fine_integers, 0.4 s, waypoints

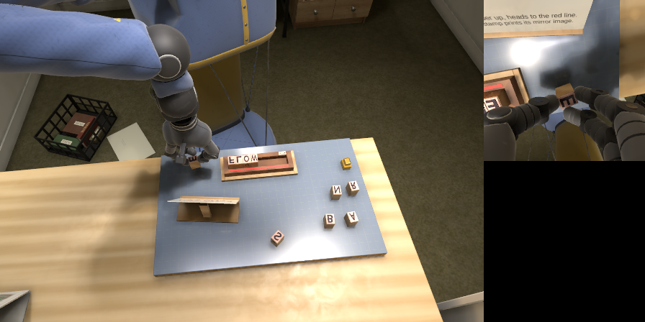R 480 -270 884, -14 1 -99, -59 -80 7, 11, tips 0 -18 175, 15 22 179, -15 9 174. Camera 944 -335 1572, -48 21 -85, 46 89 -4
48027,-26986,88394,29429,-9774,-2047,1087,0,-1779,17498,1517,2210,17852,-1517,906,17376

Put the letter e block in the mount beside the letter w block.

50990,-21355,92888,26180,-17610,-2002,0,0,-949,17261,1517,862,17457,-1517,1085,17488
